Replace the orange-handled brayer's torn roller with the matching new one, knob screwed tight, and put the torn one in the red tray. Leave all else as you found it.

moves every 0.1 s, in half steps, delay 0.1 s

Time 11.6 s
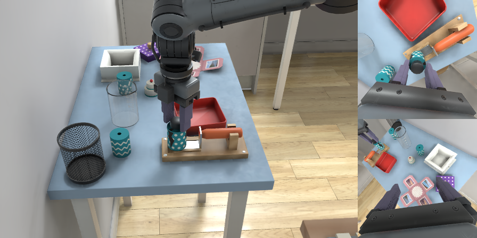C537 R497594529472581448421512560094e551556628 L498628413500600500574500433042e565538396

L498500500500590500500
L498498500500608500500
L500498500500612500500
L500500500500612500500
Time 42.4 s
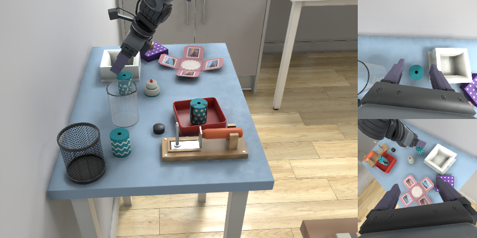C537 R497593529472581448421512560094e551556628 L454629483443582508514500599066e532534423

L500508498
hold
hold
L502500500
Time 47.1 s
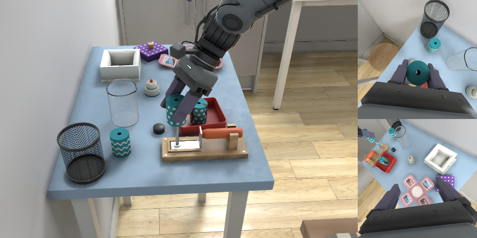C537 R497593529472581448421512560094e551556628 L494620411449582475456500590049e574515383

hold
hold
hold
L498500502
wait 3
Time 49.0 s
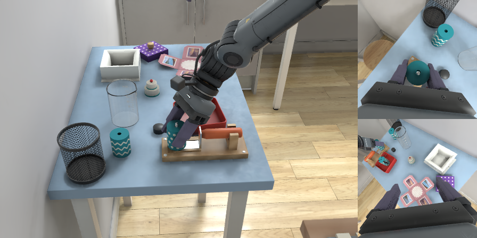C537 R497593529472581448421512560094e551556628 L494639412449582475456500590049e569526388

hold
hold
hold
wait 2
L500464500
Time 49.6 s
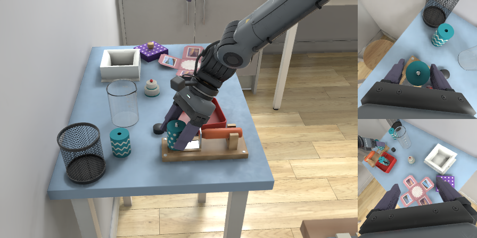C537 R497594529472581448421512560094e551556628 L494639412449582475456500590066e569526388

L500432500504496500500
L500426498518474499500
L500436504534452497495
L494452516542438497500e488480498
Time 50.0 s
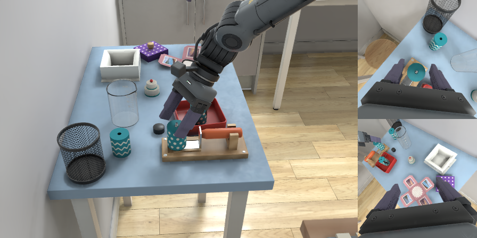C537 R497594529472580448421512560094e551556628 L494626412452585476444492583066e573518384

L489468526544430495500
L483492537542426493500
L483514541540424491495
L483524541536424489500
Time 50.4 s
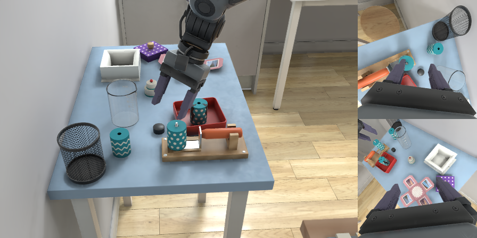C537 R497594529472581448421512560094e551556628 L492621418467593484411475537056e565521387

L485528536532422487495
L487530534528422487500
L487532532526422487500
L487536532522420485500e453532545
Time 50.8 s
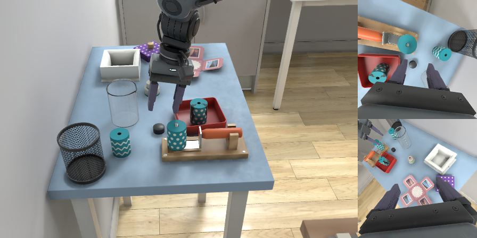C537 R497594529472581448421512560094e551556628 L488627426483598491405482474051e556529396

L487540532520422483500
L487546530514434484500
L493548524508450486500
L494530514504472494500
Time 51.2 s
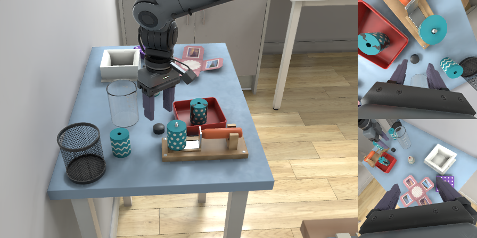C537 R497593529472581448421512560094e551556628 L486637433499600499431498427051e547537407

hold
L500500496
hold
L500502500
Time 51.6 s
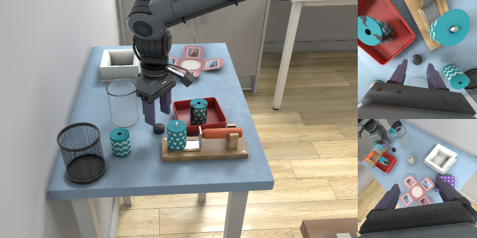C537 R497593529472581448421512560094e551556628 L485639434500600500437500422051e546537408

L500514498
L500528496
L502536498
L502536498500500500490
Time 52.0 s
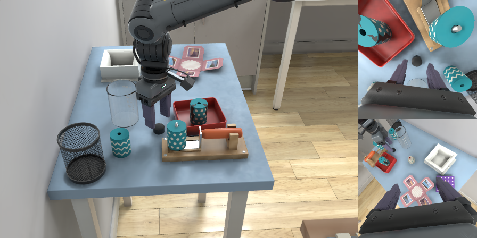C537 R497594529472581448421512560094e551556628 L485643433500600500437500422051e546539410

L500532500
L498524500
hold
L500502500
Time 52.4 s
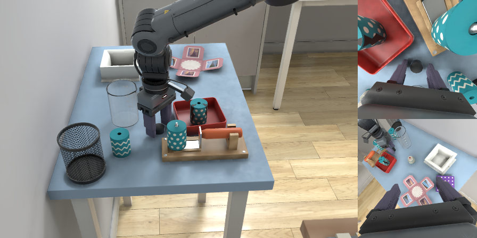C537 R497594529472581448421512560094e551556628 L485650433500600500437500422050e545542413

L500500498500500500460
L500500498500500500460
L500500500
hold
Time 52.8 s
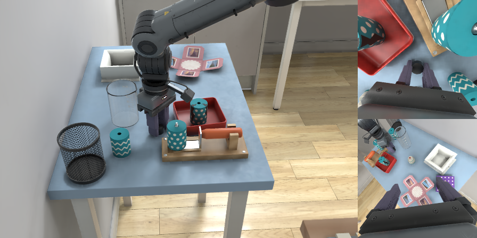C537 R497594529472581448421512560094e551556628 L485650433500600500437500422029e545542413

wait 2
L500480500500496500500
L500458500500488500500
L502436494500458500500
L506424490500428500500
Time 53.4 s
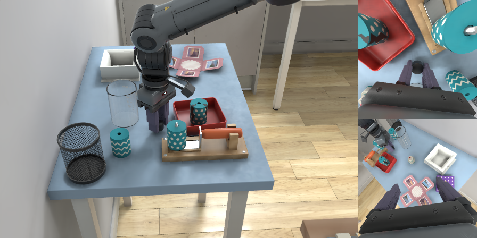C537 R497593529472581448421512560094e551556628 L486643433500600500444500417029e547539409

L513426480500414498500
L519434471502412498500e525478463
L523442463502410500500e527466457
L527452453500410500500e529458455
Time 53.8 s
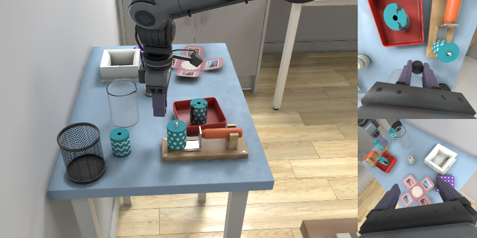C537 R497594529472581448421512560094e551556628 L489628428500600500506500400029e553534400

L534468443500410498500e535462457
L538484439500416498500e541474463
L531506453500436500500
L517524473500462500500
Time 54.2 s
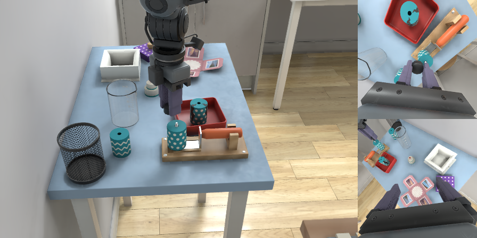C537 R497594529472580448421512560094e551556628 L496622415500600500566500425029e561528392

L508520490500482500500
L502506496
hold
hold
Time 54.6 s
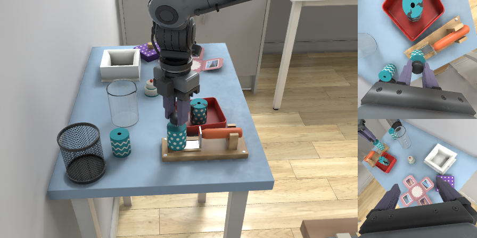C537 R497593529472581448421512560094e551556628 L498625413500600500574500433029e562529392

L500506500
L500512500
L500516502
L500516502
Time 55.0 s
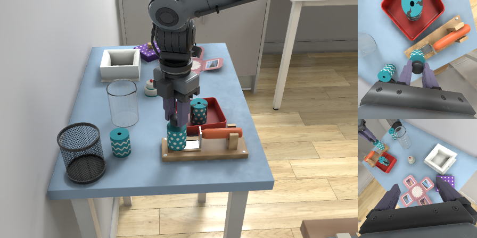C537 R497594529472581448421512560094e551556628 L498626413500600500574500433029e562530393

hold
L502514502
hold
hold
L502504502
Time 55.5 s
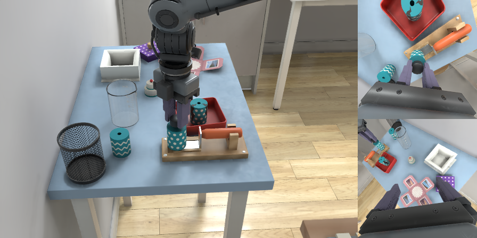C537 R497594529472580448421512560094e551556628 L498627413500600500574500433029e562530393

L502498502
L502496500
L500498496
L500506498
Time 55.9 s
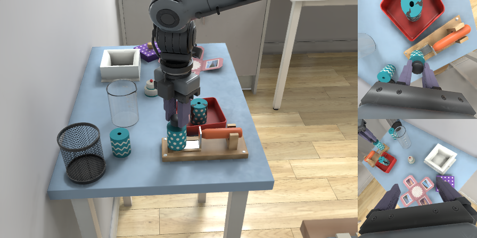C537 R497593529472581448421512560094e551556628 L498626413500600500574500433029e562530392

L502514500
hold
hold
L502504502
L502498502
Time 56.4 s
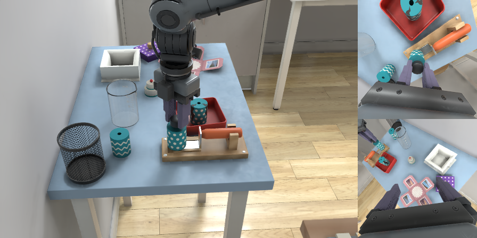C537 R497594529472580448421512560094e551556628 L498627413500600500574500433029e562530392

L502496502
L500498502
L500506502
L500514502
